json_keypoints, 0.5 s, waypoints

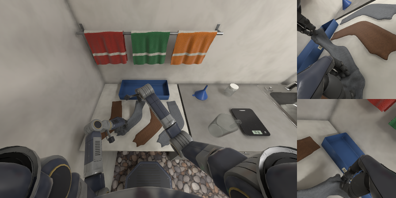R 558 68 401, 3 1 -100, 94 34 3, 0, tips 16 33 124, 20 47 125, 6 48 126, -12 47 122, -27 49 110. L 377 187 294, 2 -1 -100, -71 70 -2, 37, tips 15 -17 125, 21 -68 126, 4 -69 125, -13 -68 122, -27 -70 109. Base. Head 0 52. Camera 107 1 985, 62 0 -79, 0 -100 0
{"right": {"points": [554.8, 67.0, 521.1, 548.5, 64.8, 400.9, 567.3, 71.7, 401.4], "thumb": [15.7, 32.6, 124.4], "index": [20.2, 47.3, 124.6], "middle": [6.0, 47.5, 126.0], "ring": [-12.5, 46.9, 122.0], "little": [-27.2, 49.1, 109.6]}, "left": {"points": [375.3, 188.7, 414.3, 357.0, 206.9, 293.7, 397.4, 167.2, 294.9], "thumb": [14.9, -17.1, 124.7], "index": [20.9, -68.1, 125.7], "middle": [4.4, -69.4, 125.0], "ring": [-12.6, -67.9, 122.0], "little": [-27.4, -70.3, 109.1]}, "base": [0.0, 0.0, 0.000], "head": [0.001, 0.906]}

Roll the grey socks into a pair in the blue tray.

{"right": {"points": [547.2, 70.8, 507.1, 540.6, 68.4, 386.8, 559.4, 75.2, 387.3], "thumb": [18.5, 65.4, 110.2], "index": [19.3, 31.0, 116.6], "middle": [4.9, 37.6, 120.6], "ring": [-12.5, 46.8, 122.1], "little": [-27.1, 49.1, 109.6]}, "left": {"points": [375.0, 188.6, 410.9, 363.6, 199.7, 290.5, 390.7, 173.2, 291.4], "thumb": [14.8, -26.6, 123.9], "index": [21.0, -56.7, 125.6], "middle": [4.4, -61.6, 125.1], "ring": [-12.6, -56.2, 122.0], "little": [-27.5, -60.6, 109.2]}, "base": [0.2, 0.2, 0.000]}
